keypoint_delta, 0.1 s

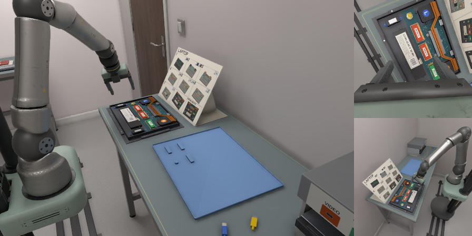R -277 476 1145, 13 94 31, 98 -17 10, 90. Base. Camera 648, -2 49 87, 100 5 0

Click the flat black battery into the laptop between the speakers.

done
